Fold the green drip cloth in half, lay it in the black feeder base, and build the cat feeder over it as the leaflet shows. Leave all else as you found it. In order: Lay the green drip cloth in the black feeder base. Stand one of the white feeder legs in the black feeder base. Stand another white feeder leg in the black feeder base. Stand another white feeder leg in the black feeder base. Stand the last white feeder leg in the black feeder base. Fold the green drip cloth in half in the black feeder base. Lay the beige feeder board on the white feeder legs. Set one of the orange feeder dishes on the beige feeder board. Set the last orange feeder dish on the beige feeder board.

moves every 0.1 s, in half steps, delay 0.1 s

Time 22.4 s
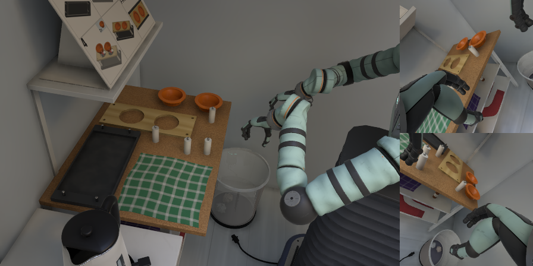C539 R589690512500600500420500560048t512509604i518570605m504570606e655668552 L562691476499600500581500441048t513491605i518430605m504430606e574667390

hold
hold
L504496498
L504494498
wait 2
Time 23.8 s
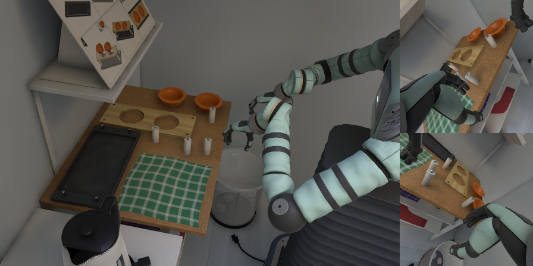C539 R566690505500600500415500552048t512509604i518570605m504570606e631667552 L543690467499600500586500449048t513491605i518430605m504430606e564667384

B557523550
B558524551
B558525550
B556523548
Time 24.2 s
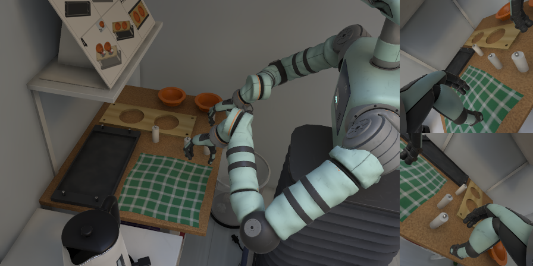C539 R530691490500600500408500538048t512509604i518570605m504570606e589668547 L513690449500600500593500463048t513491605i518430605m504430606e548667371

B551521544
R506496499501500502500 B544518538
B536514530
B526510522
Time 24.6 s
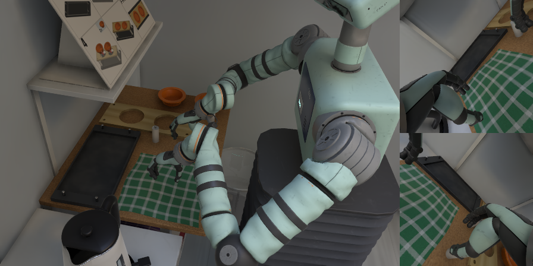C539 R501691473500600500403500526048t512509604i518570605m504570606e552668536 L490691430500600500597500475048t513491605i518430605m504430606e534667356

B515506513
R506494503
hold
hold
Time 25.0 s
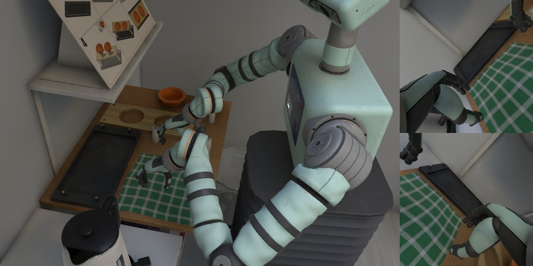C539 R495691468500600500403500523048t512509604i518570605m504570606e540668532 L485690424500600500598500478048t513491605i518430605m504430606e530667351

hold
hold
hold
hold
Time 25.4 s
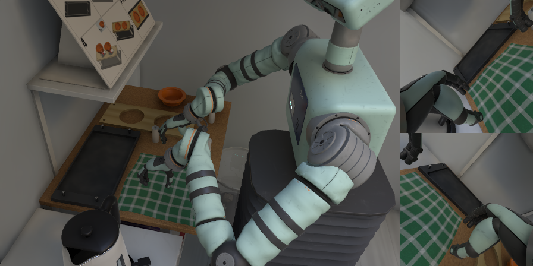C539 R495691469500600500403500523048t512509604i518570605m504570606e540668532 L485690425500600500598500478048t513491605i518430605m504430606e530667351

hold
R504506500t500499500i500501500m500501499 L504506500t500501500m500499499
R504518498t500498500i500502500m500502499 L504518498t500502500i500498500m500498499
R503538496 L503538496
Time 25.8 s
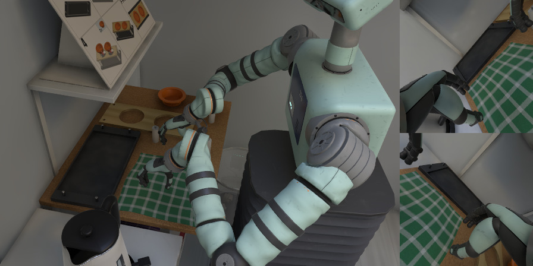C539 R496692468500600500403500523049t512509604i518570605m504570605e540668532 L486692425500600500598500478049t513491605i518430605m504430605e531667351

R504556495500498500500 L504556495t500502500
R504564495 L506564494
R504562495500498500500 L506562494
R504550495e504502503 L504552495
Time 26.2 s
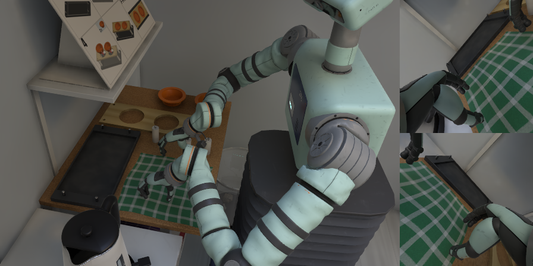C539 R496705467500600501403500522051t512507604i518571605m504572605e543670532 L486705424500600500598500478052t513493605i518429605m504428605e535670350

R503536496 L505538497
R502520499 L504522498
R502508499 L502510499
R502502499
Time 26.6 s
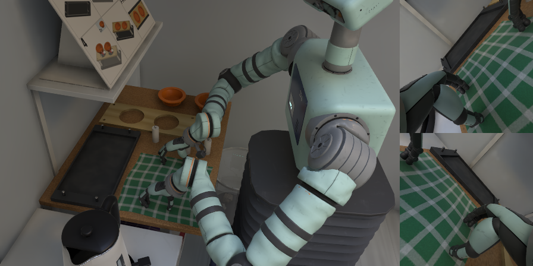C539 R496712467500600501402500522051t512507604i518571605m504572605e544671532 L487713423500600500598500478052t512493605i518429605m504428605e539673349

hold
hold
R503498501t500503500i500498500m500497500 L503498501t500497500i500503500m500503500
R503500501t500505500i500495500m500495500 L503500501t500495500i500505500m500505500
Rt500505500 Li500505500
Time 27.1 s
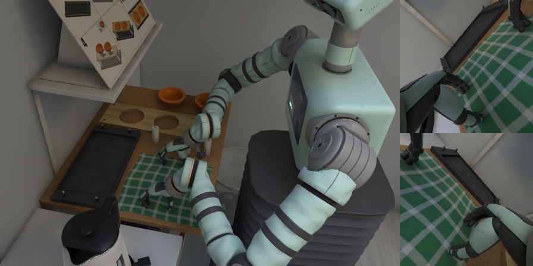C539 R496713467500600500402500522049t512508604i518571605m504570605e544671532 L487713423500600500598500478050t513492605i518430605m504430605e539673349

Rt500505500i500495500m500495500 Lt500495500i500505500m500505500
Rt500504500i500495500m500495500 L500498500500498500500i500505500m500505500
Rt500504500i500495500 Lt500496500i500505500
Rt500504500i500495500m500496500 L502500499500500500500t500496500i500505500m500504500
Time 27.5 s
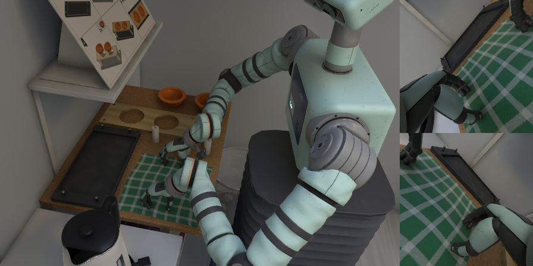C539 R496713467500600500402500522040t512513604i518567606m504564605e544671532 L487713423500600500598500479041t512489605i518436605m504436605e539673349

Rt500504500i500495500m500496500 Lt500495500i500505500m500504500
Rt500504500i500494500m500496500 Li500505500m500504500
Rt500504500i500494500m500496500 Lt500495500i500505500m500504500
Rt500504500i500494500m500496501 Lt500495500i500506500m500504501
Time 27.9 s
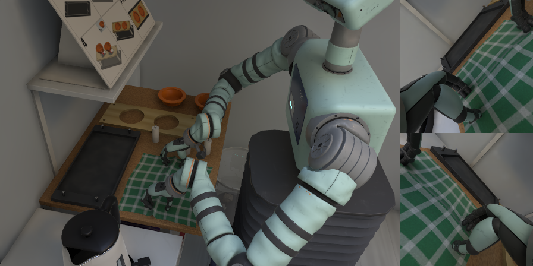C539 R496713467500600500402500522031t513517605i518563606m504560605e544671532 L487713423500600500598500479033t512486605i518440606m504440605e539673349

Rt500504500i500493500m500496501 Lt500494500i500506500m500504501
Rt500505500i500493499m500495500 Lt500494500i500507500m500505500
Rt500505500i500492500m500494500 Lt500494500i500507500m500506500
Rt500505500i500492500m500494500 L503500501t500494500i500508500m500506500
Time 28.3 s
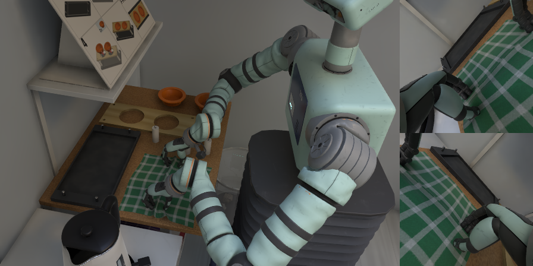C539 R496713467500600500402500522021t513522605i518557606m504555606e544671532 L486713423500600500598500479024t512481605i518444606m504445606e539673349

Rt500505500m500494500 Lt500494500i500509499m500506500
Rt500505500i500491499m500494500 Lt500494500i500509499m500506500
Rt500505500i500490499m500494500 Lt500494500i500509499m500506500
Rt500505500i500491499m500494500 Lt500493499i500507499m500506499
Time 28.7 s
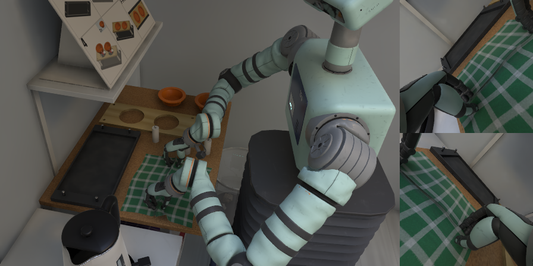C539 R496713467500600500402500522009t513527605i518551606m504547606e544671532 L487713423500600500598500479010t513475605i518453606m504452606e539673349

Rt500505500i500491499m500494500 Lt500492499i500507498m500506499
Rt500505500i500492498m500494499 Lt500492499i500506498m500506499
Rt500506500i499493498m500494499 Lt500494500m500505500
Rt500507499m500496499 Lt501495499i499501500m500501500
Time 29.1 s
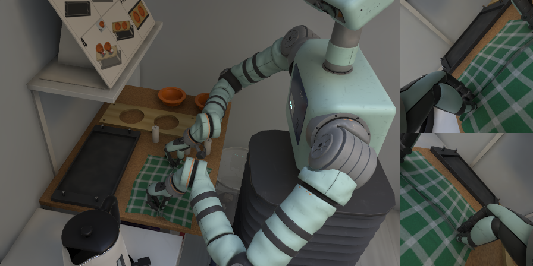C539 R496713467500600500402500522000t513531605i519542606m504541606e544671532 L487713423500600500598500479000t512471605i519458605m504458605e539673349

Rt500507498i499494498 Lt501487496i498506498m500503498
Rt501514495i499490496m500495497 Lt502480493i498511496m500506497
Rt502520492i498486494m501493496 Lt502479492i498513494m500507496
R503498501t502521492i497486494m501493496 L502496499
R503490501 L501490497t502478492m501507497
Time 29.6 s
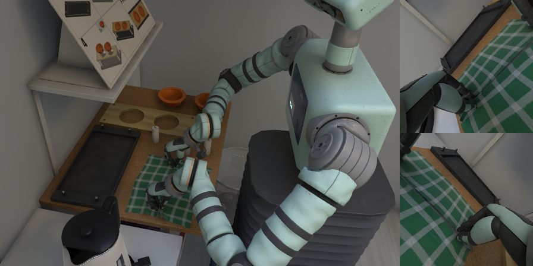C539 R496713467500600500402500522000t513532605i519542605m503540606e544671532 L487713423500600500598500479000t512470605i519459605m503459605e539673349

R500476500m500493496 L499476498e491490496
R502460499498498501500 L502460499e485486497
R503450501 L503450501
R503442501 L503442501
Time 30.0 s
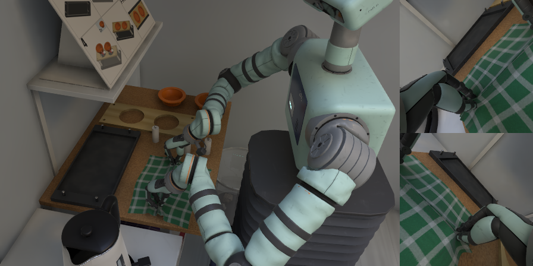C539 R496708466500600500402500521000t513532605i520540605m504540606e543670533 L486708423500600500598500479000t513470605i521459605m502460606e537671349

R503438501501500502500e486490496 L503438501501500502500
R501436502502500504500e484488495 L500436500500500504500
R501436502503500505500e486492491 L500436500501500506500
R503436501501500506500e488496486 L502436499501500506500
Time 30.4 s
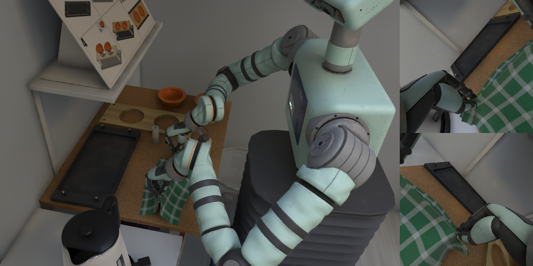C539 R496695467498600500402498521000t513532605i520540605m504540606e541669532 L487695423498600500598502479000t513470605i521459605m502460606e534669349

R500442500501500506500e489496488 L502444499501500506500
R500458500501500506500e490496490 L500458500
R493480504 L491478505499500503500
R478502510501500502500 L478502510
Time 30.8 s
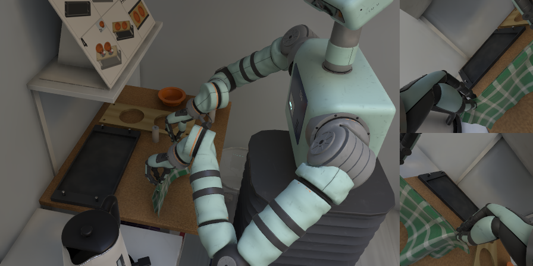C539 R496684467494600501402494521000t513532605i520540605m504540606e539668529 L486684423494600501597506479000t513470605i521459605m502460606e531666349

R463518515 L464520513501498502500
R452530517500498500500 L452532517
R447534519 L449538518500498500500
R447536519500498500500 L450538518500498500500
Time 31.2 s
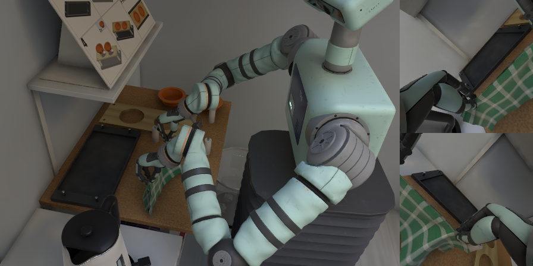C539 R488687469494600501402493520000t513532605i520540605m504540606e537665533 L478687426493600501598507480000t513470605i521459605m502460606e528666353

R453538518500496500500 L455540517500498500500m502507496
R458540516 L463544515501498497500
R465544514499498498500e496490505 L472546511500498496500
R473548512497498495500 L476548511500498496500
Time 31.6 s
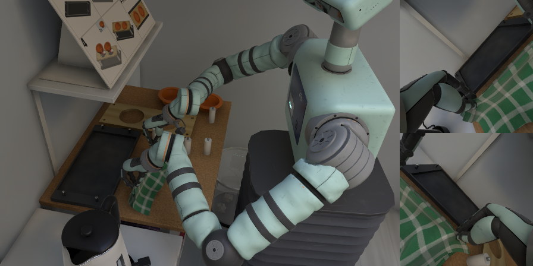C539 R477696473494600501402494518000t513532605i520540605m504540606e536662535 L468697430495600501598505481000t513470605i521459605m504459606e526666358

R476546511497498495500 L478548510500498496500
R476544511500498496500 L480544509
R481538510500498496500 L486532508499498498500
R488524507 L493520504
